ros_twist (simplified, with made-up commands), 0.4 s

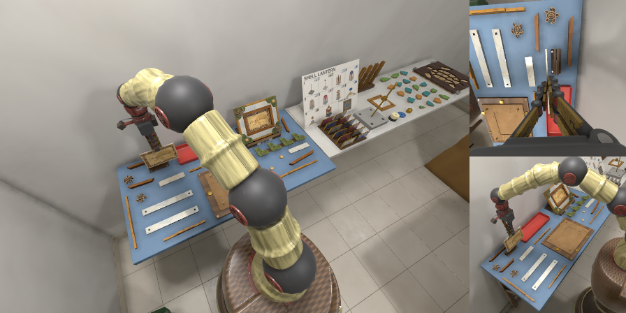R 706 167 176, -5 0 -100, 99 -9 -5, 1. Base. Camera 43 157 895, 49 -30 -81, -52 -86 1

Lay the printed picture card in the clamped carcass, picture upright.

twist: {linear: {x: -0.172, y: -0.182, z: -0.009}, angular: {x: 0.01, y: 0.32, z: 0.00}}
gripper: {position: 0.000}
cmd_vel: {linear: {x: 0.000, y: 0.000}, angular: {z: 0.000}}
